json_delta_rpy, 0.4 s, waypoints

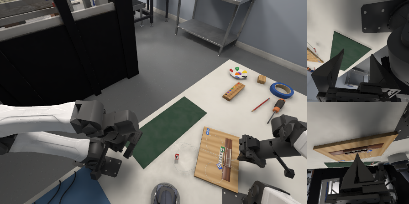R 200 -256 53, 5 56 -83, -100 9 0, 0. L 110 195 79, 32 -16 -93, 30 95 -6, 75. Camera -85 20 642, 63 16 -76, 25 -97 0

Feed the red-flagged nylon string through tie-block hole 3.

{"right": {"rotation": {"roll": 0.0, "pitch": 0.1, "yaw": -0.1}}, "left": {"position": {"x": 0.1, "y": -0.2, "z": 0.1}, "rotation": {"roll": 0.0, "pitch": -0.1, "yaw": 0.0}}}
